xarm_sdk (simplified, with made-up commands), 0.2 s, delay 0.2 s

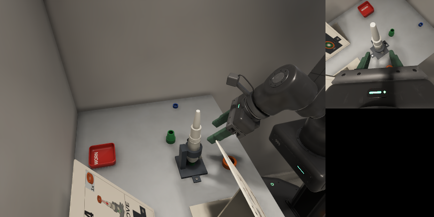R 492 -1 173, 49 -35 -80, -58 -81 0, 56. Camera 752 417 652, -20 -74 -65, -97 26 0
arm.set_servo_cartesian([491.8, -0.6, 173.1, -179.8, -36.7, -35.7])
arm.set_gripper_position(430)

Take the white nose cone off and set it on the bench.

arm.set_servo_cartesian([534.9, -25.0, 181.4, -180.3, -41.7, -31.2])
